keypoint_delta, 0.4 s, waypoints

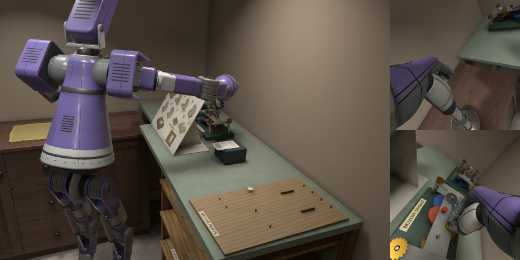R 148 606 1659, -2 100 5, -28 -5 96, 0, tips 14 39 125, 24 52 125, 6 49 124, -10 41 58. L -475 480 1750, 0 100 0, -23 0 -97, 96, tips 15 12 123, 21 -106 124, 4 -106 125, -13 -107 122. Base. Camera 725, 2 39 92, 100 -4 0

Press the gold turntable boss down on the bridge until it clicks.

R500494501501499497501500497t501510497i499497499m500498499r500500500 L502499502500501500501500500 B500500500
